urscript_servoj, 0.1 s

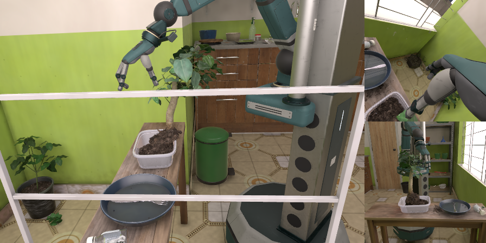R joints -69 23 90 30 0, 272 587 316, 0 0 -100, 36 93 0, 91, tips 15 -12 123, 19 105 124, 4 83 122. Torso joints 491. Camera -433 998 509, 71 -60 -38, -66 -75 -4
servoj([-1.1996, 0.4098, 1.5684, 0.5179, -0.0003])
rq_move(13)
set_thumb([0.015, -0.012, 0.123])
set_index([0.019, 0.105, 0.124])
set_middle([0.004, 0.083, 0.122])
set_torso([0.491])

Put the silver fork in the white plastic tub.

servoj([-1.1998, 0.4106, 1.5676, 0.5179, -0.0003])
rq_move(67)
set_index([0.016, 0.106, 0.124])
set_middle([0.006, 0.043, 0.079])
